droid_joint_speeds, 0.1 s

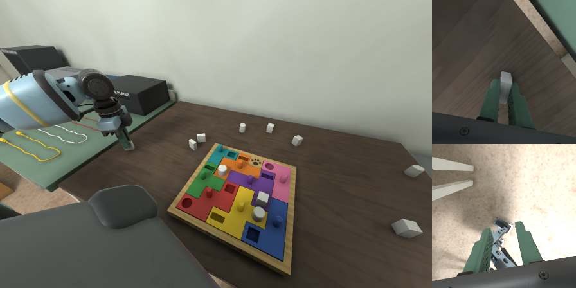R joints 122 135 -62 137 111 -104 -123, 169 -505 110, 1 1 -100, -79 -62 -1, 33. L joints 126 108 -83 116 94 -97 -32, 320 563 37, 0 -1 -100, 64 77 0, 13. Torso joints 267. Base. Head 40 40. Camera 221 55 376, 58 49 -65, 64 -77 0

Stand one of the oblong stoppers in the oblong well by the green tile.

[0.00, 0.00, 0.00, 0.00, 0.00, 0.00, 0.00, 0.70, 0.07, -0.17, 0.35, 0.14, 0.19, -0.35, 0.17, 1.00, 0.000, 0.000, 0.000, 0.00, 0.00, 0.00]
